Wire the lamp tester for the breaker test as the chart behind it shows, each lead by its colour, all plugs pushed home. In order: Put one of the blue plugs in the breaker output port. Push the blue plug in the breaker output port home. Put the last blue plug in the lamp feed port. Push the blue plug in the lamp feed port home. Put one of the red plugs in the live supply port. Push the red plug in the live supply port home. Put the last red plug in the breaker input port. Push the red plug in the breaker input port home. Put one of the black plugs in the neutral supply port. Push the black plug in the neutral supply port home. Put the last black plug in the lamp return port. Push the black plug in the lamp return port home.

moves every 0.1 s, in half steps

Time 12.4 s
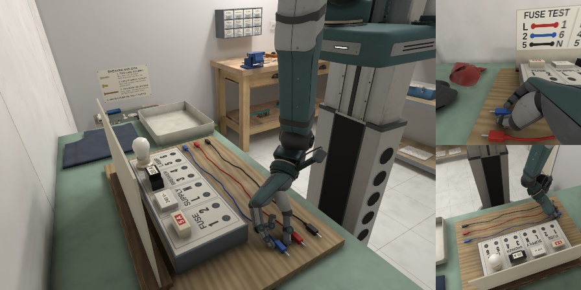C528 R525607345517573434403500475009t516529625i516562626m506544574e537484380

Rt499507499i501493499
Ri501494500
Rt499501500i500499500
Rt499507498i501494498m500500499
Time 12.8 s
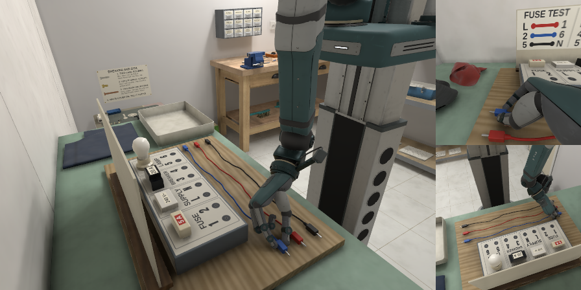C528 R525608345517573434403500475003t516532625i516557626m506544574e537484379

Rt500513496i502489495m500500497
Rt500517494i502486494
Rm500500497
Rt500514496i502488496m500500497
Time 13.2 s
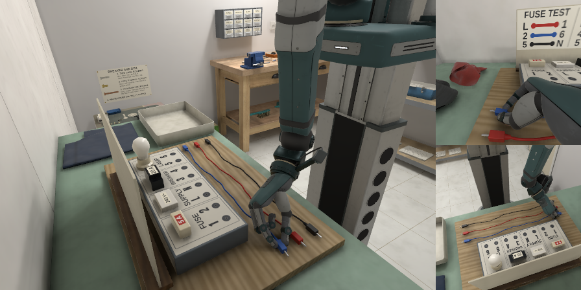C528 R525608345517573434403500475001t517534624i516556625m506544571e537484379

Rt499509498i501492498m500500497
Rt499507498i501494498m500500497
Rt499509497i501492497m500500497
R500490502499498504500t500511496i502489496m500500497
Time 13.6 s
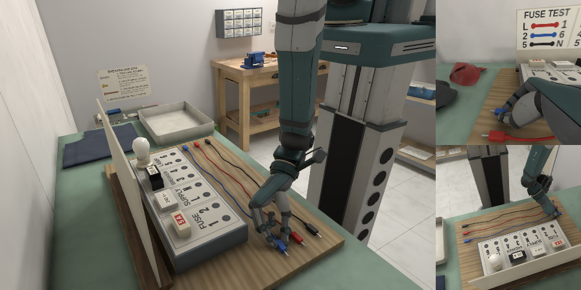C528 R525608345517573434403500475001t517534625i516556625m506544567e537484380

R500472502498494512500t499510497i501491497m500500497
R497448504494492521500t500507498i501493498m500500497
R495428507492488531500m500501498
R491422515494486542500t500508498i501492497
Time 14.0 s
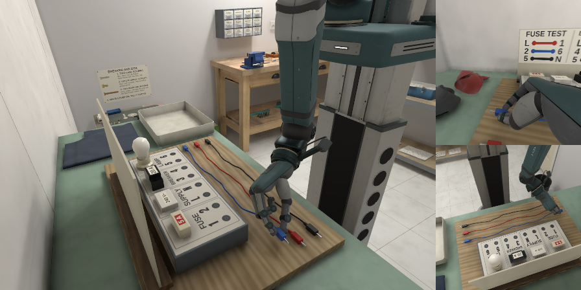C528 R524597346510573432406485470001t516534624i516557626m506544564e537478380

R483426525497488548500t501509497i502490496
R473438535498492551500t501511497i502489496m500500499
R465450542502496551500t501513496i502488496
R460462549508500553500t501515495i502487495
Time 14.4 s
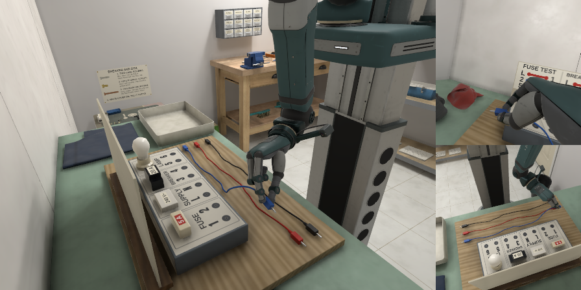C528 R518583353487573433420452464001t516534624i516556625m506545563e532475384

R457472555514504552500t501516495i503485494
R452478558519506549500
R450480560524508545500
R450482560528510542500
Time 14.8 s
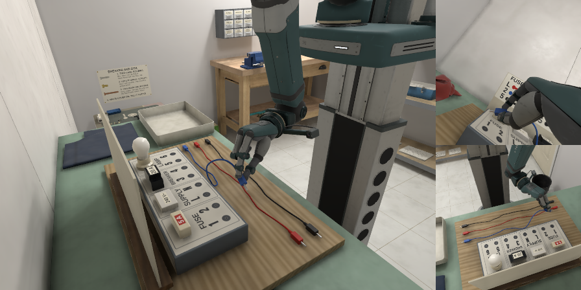C528 R507578366458571444440432458001t516534624i518556625m506545563e525476391

R448486559534510537500
R445490561539510532500
R443492560543510529500
R443496560546510525500
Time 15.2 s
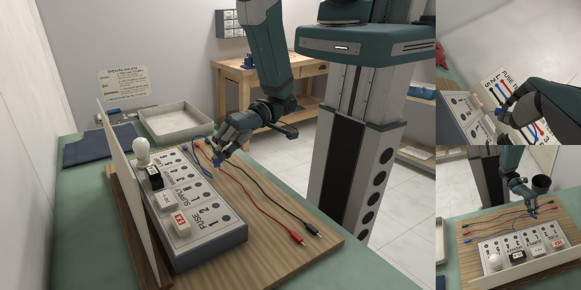C528 R495576380436570468454433442001t516534624i518556625m506545563e518472400

R443498562547508519500
R443502562551508512500t502514496i501486495
R442502560551506508500t502516495i501485494
R444506556553502502500
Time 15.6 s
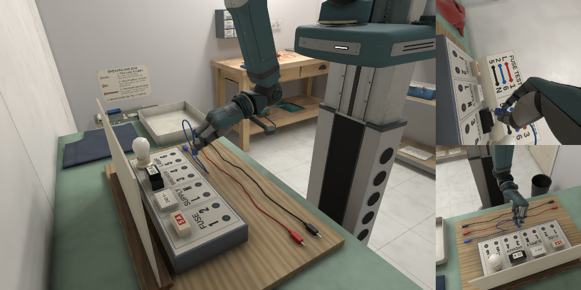C528 R482576394428569498458453423001t517534624i518556626m506545563e513464410

R449512553551500498500
R461524541546496495500
R480540521538490493500
R493544507526492493500
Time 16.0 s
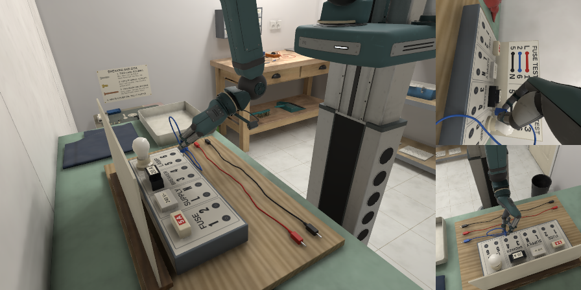C528 R474581403429568519460484410001t517535624i517556626m507545563e512460416

R498536502511496496500
R500522502t502513496i501487495
R502508500500500500500t501508497i500492497
Rt501507498i500493498
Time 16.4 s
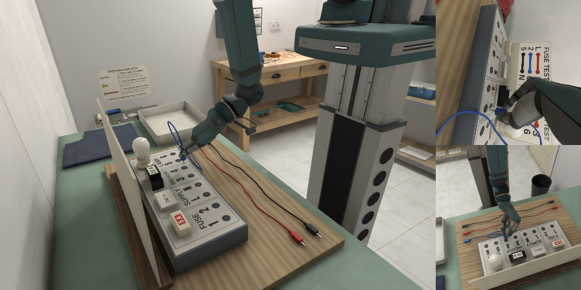C528 R473587403430568521461489408001t517534625i516556625m507545563e511463415

hold
R500500500i501493498
Rt500507498m500500501
R500504500504498501500
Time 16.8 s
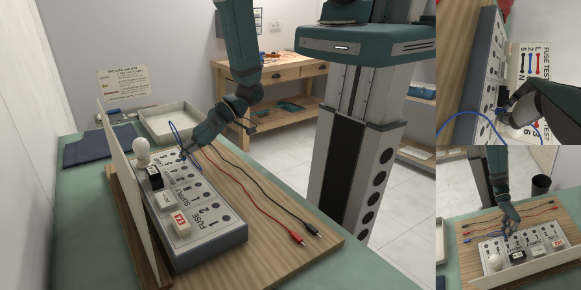C528 R474587403430568521461489408002t517534624i516557626m507545563e511463415

R500510498508494502500
R500512498508496500500
R500510500
R500510500500500500500
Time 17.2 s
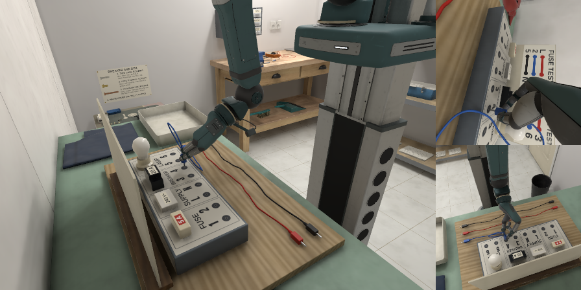C528 R474589403429567523464493407002t517534624i516557626m507545564e511465415

R500510500
hold
hold
R502502500
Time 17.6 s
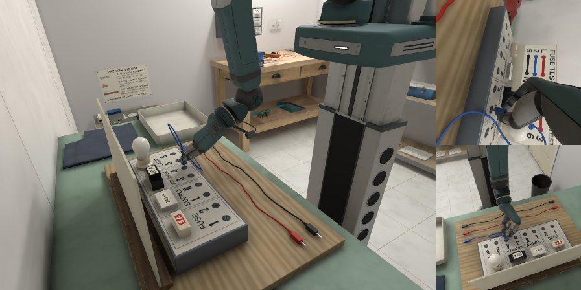C528 R474590403429567522464493407002t518534624i516557626m507545564e510466415

R500502500
hold
Rt499507498i501492497
hold
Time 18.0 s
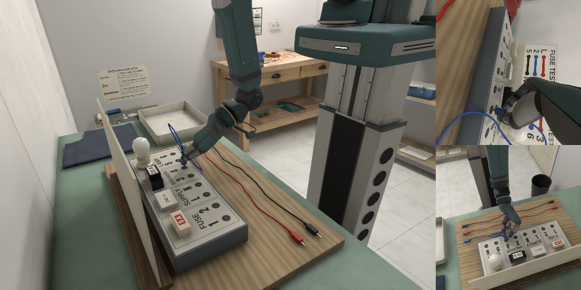C528 R474590403429567522464493407002t517534624i516556626m507545564e510466415

R500502500
R500504500t499508498i501491497m500500499
R500508500
R500510502t500511497i502489496
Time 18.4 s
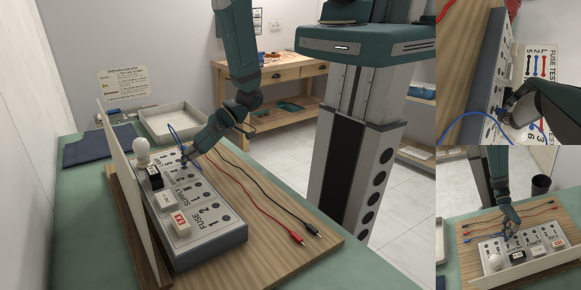C528 R474591403429567522464493407001t516534624i516556625m507545563e510467415

R500508502t501513496i502487495
Rt502514495i503485494
Rt502516494i503483493
Rt502517494i503482493
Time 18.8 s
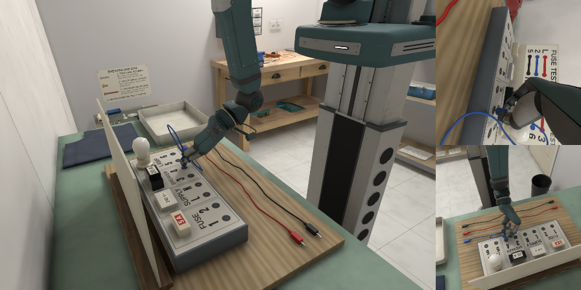C528 R474592403429567522464493407001t516535624i516556625m507545563e510468415

hold
hold
Rt501510497i502490496
R500500500t500501500i500499500
R500498500t500498500i500502500
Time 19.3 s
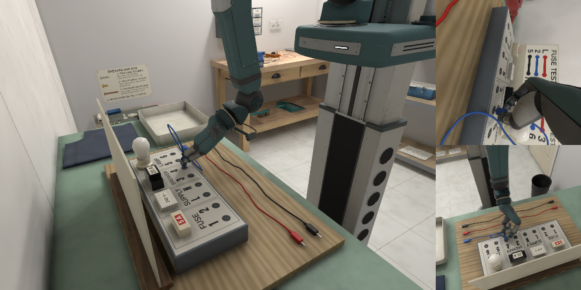C528 R474592403429567522464493407001t516534624i516557626m507545563e510468414

R500494500t500496500i499504500
R496488501502498502500
R494482501504498503500
R496482501t499500500i500502500m500500502
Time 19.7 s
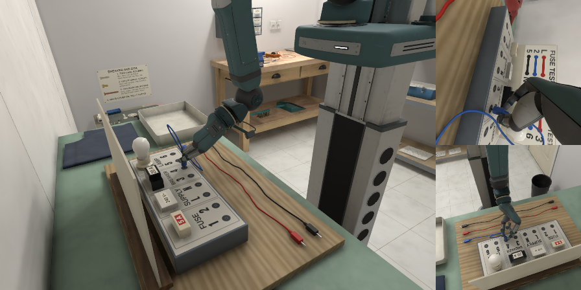C528 R473589403428566523465494407007t516531624i515560626m507545563e510466415

R498486502502498500500i500502500m500499507
R498492502m500499505
Rm500497505
R500500502500500500500m500498504
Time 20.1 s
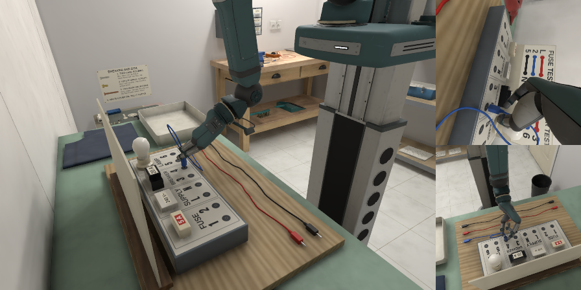C528 R473587403428565523465495406007t515531624i516562626m507543569e511463415

hold
R500500500t500505500i500494500m499502504
hold
R500502500t500505500i501494500
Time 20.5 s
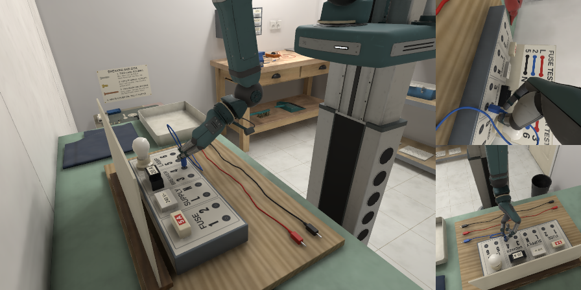C528 R473587403428565523465495406001t515534624i516559626m506543573e511464415

Rt500505500i501493500
R500502500t500504500i501494500
R500502500
Rt500506498i501491497
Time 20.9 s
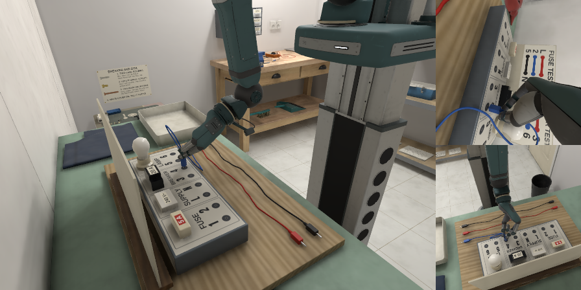C528 R473588403428565523465494406000t515537625i516555627m506544574e511464415

Rt501511496i502486495m501500497
Rt502515495i503483494
Rm500500497
Rm500500497
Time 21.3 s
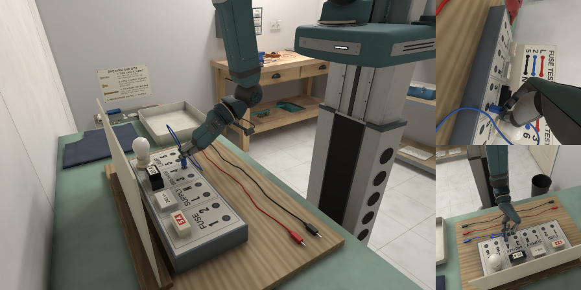C528 R473588403428565523465494406000t515537625i517553626m506544571e511464415

Rm500500497
R500504500m500500497
R500508500
R502512502m500500497
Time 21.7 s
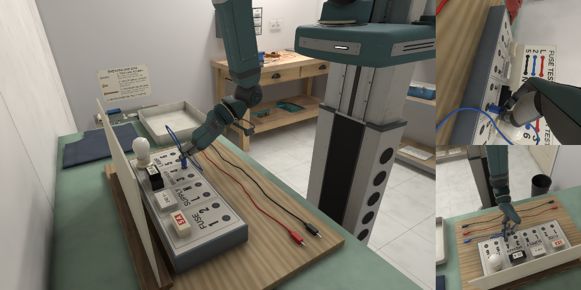C528 R473588403427565523465494406000t515537625i517552626m506544568e511464415

R502518502
R502520502
R504522503m500500497
R503522505
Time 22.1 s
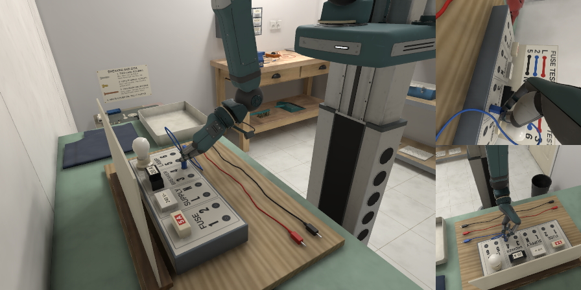C528 R473590403427564523465494406000t513537624i517553626m506544565e510467415

R505522505
R506524503
hold
hold
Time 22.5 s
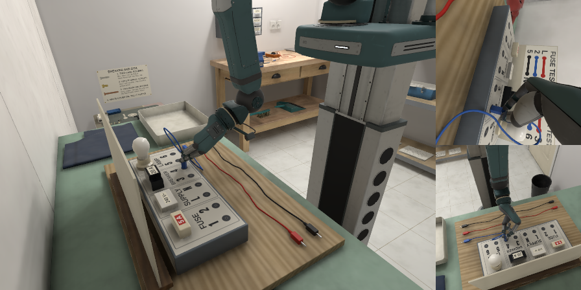C528 R473590403426564522465493406000t511538624i516554626m506544563e510468415

R503516505m500501500
R502510502t505511496i502487495m500501501
R502504502t504501499i500498499m500500506
R502498502t504493500i499510500m500498508
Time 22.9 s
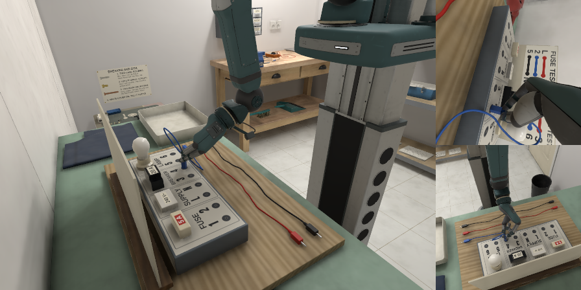C528 R473590403427565523465494406000t512538624i516555626m506544565e510467415

R504492501t503491500i499510499m500500506
R507486497500498500500t502490500i499510498m500501504
R513478496t500495500i499505499m500500502
R517468495500496500500i500502500m500500502
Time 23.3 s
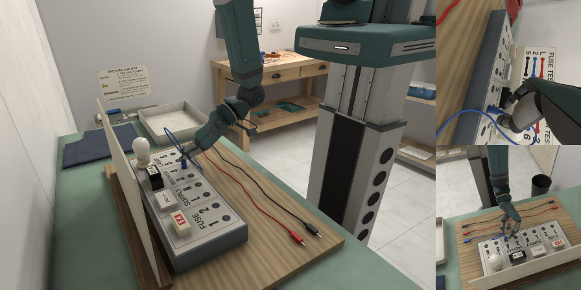C528 R475587403427565522466494406011t515529624i515565625m506544572e511464414

R528452491500494500500i500500501m500500502
R535440488500494500500m500500502
R537440489500494500500i500499500
R530448492500494500500
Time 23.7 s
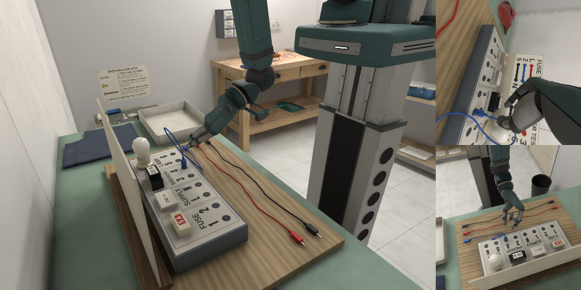C528 R482575400426565519470494405011t515528624i515565626m507544574e517452413

R517470495
hold
hold
hold
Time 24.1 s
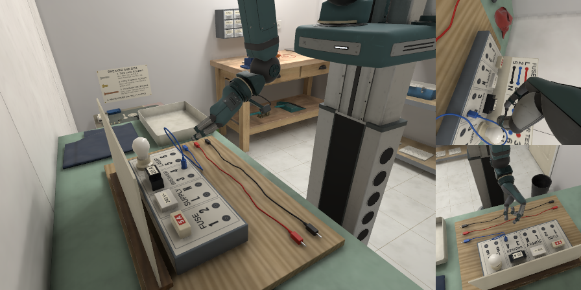C528 R484572400426565518472494404011t515528624i515565625m507544574e519448414

R490496529500508498500t500498500i500503500
R478492559500516498500
R469492586501524496500i500502500
R463498605501528494500
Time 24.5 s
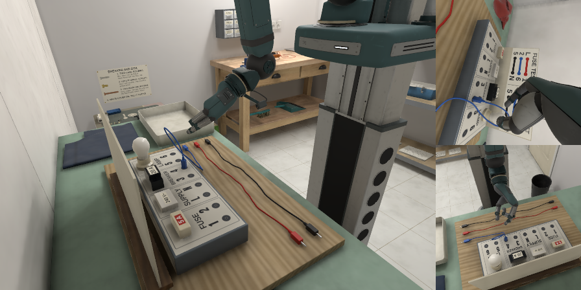C528 R480570411430566526462495408014t515527624i515567625m506544574e517446421

R462510611501532494500
R461524608501530494500
R462548601501528494500
R468570592501524494500
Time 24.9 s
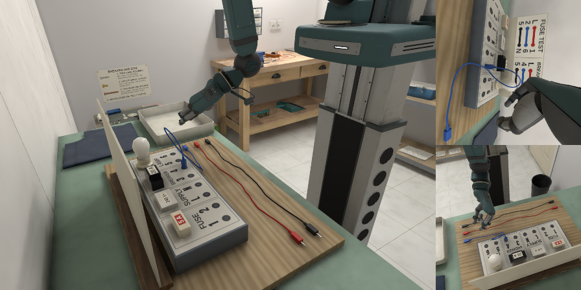C528 R472576434440569541442498419014t515526624i515567625m506544574e510449436

R475584577501520496500
R480584563500516498500
R485570546500512498500
R490550533500508498500
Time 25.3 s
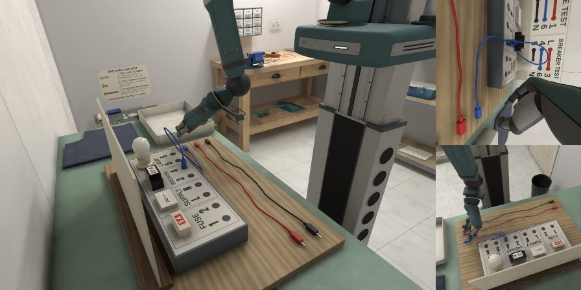C528 R468593448448570548432499427014t515526624i515567625m506544574e502466445

R495526517
R499508506
hold
hold
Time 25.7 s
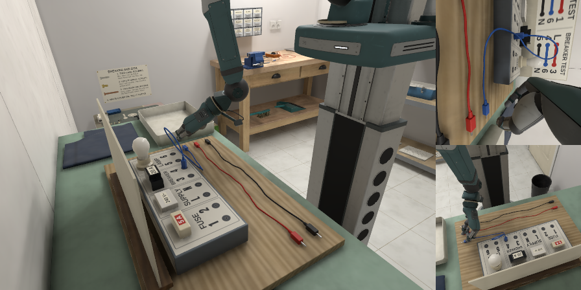C528 R467597450449570549431500428014t515526624i515567625m506544574e501469446

R500516500
R502534500
R502544500
R500544500
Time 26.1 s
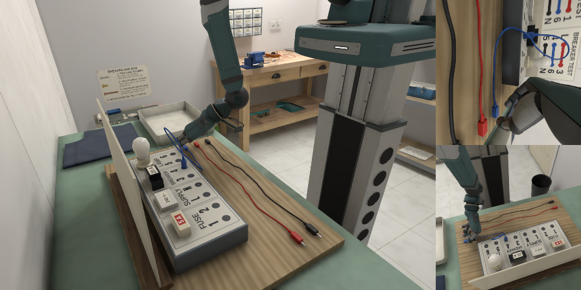C528 R467604450449570549431500428014t515526624i515567625m506544574e500475446

R500532500
R500520500
hold
R500502500
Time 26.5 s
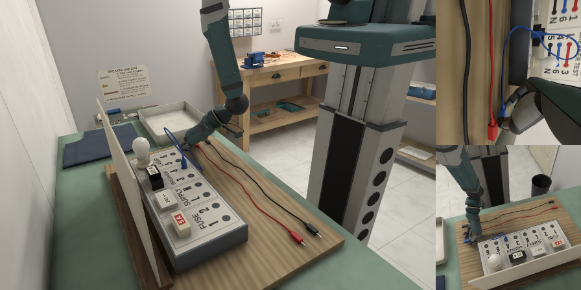C528 R467608450449570549431500428014t515526624i515567625m506544574e499481446

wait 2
Rt500504500i500496500
hold
Ri500495500
Rt501503501i501494500
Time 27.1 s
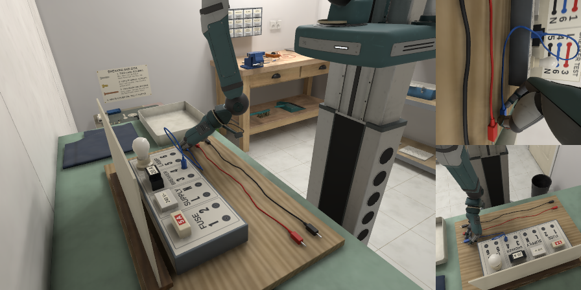C528 R467608450449570549431500428009t515530624i515565626m506544574e499481446

Rt501503501i501494500
Rt500504500i501493499
Rt500506499i501492499
Rt501506500
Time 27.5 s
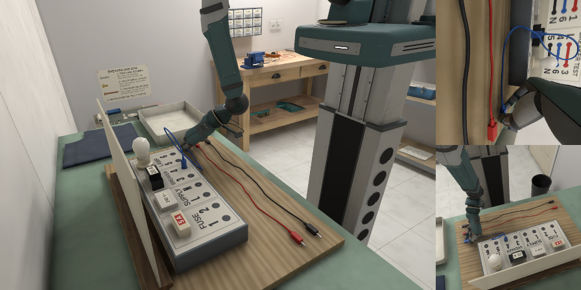C528 R467608450449570549431500428002t515534624i515560626m506544574e499481446

Ri501493500
Rt501503499i501494498
Rt501509496i502489495m500500497
Rt502515494i503484493
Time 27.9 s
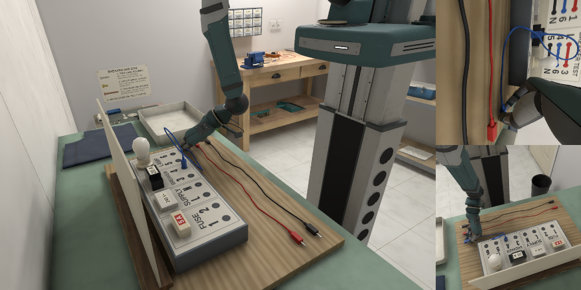C528 R467608450449570549431500428001t515535624i516558625m507544573e499481446

Rm500500497
Ri503484494m500500497
Rm500500497
Rm500500497
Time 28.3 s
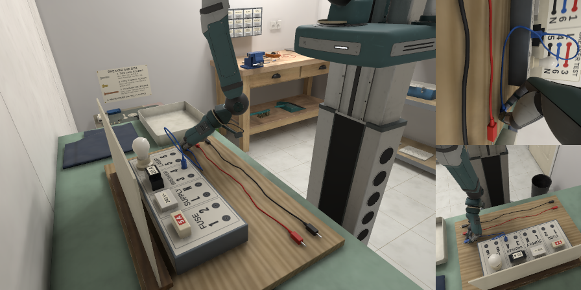C528 R467608450449570549431500428000t515536624i516558625m507544569e499481446

Rm500500497
R502492500498502500500
R502474500493504503500m500500497
R500448502490508510500t501512496i501487496m500500497
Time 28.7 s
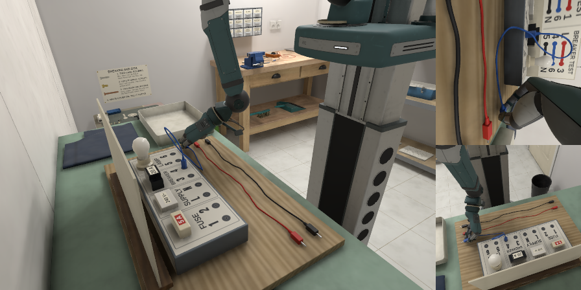C528 R468604450448571548429496430000t515536624i517557625m507544566e499478446

R502422502485510515500t501508498i501492498m500500497
R500408500478514518500t501507498i501493498
R499404496469516523500t502509497i502491496m500501498
R500412492464516526500t502511497i502489496
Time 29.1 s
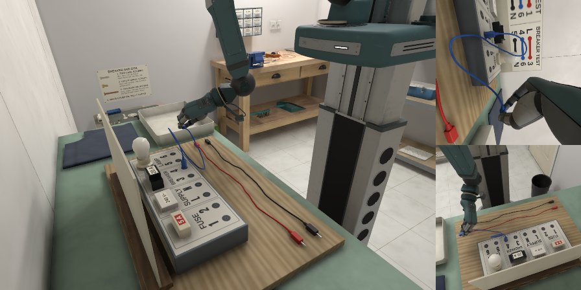C528 R467584449443571540424473440001t515535624i516557625m507545563e502466447

R498426489460516527500t502513496i502488496
R496442487459514525500t502514495i501487495
R497454485457512522500t503515494i502485494
R496462481453510519500
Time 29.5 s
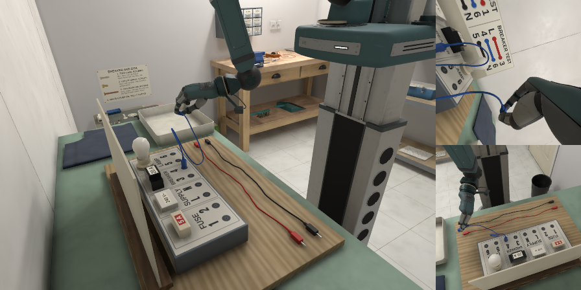C528 R467572445434571523426444462001t515535624i516557625m507545562e503462447

R496468481452508515500
R496472481453506511500
R494476480452506507500t502513496i501488496
R494480478451506503500t502515496i501487495
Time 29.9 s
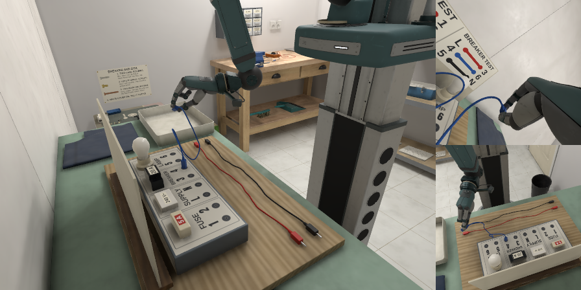C528 R465566440430571501429430489001t515535624i516557625m507545562e504462446

R494484478451504499500t502510497i500491497
R494488478452504495500t502507498i501494498
R494490478451504490500
R492494478452506485500m500500501
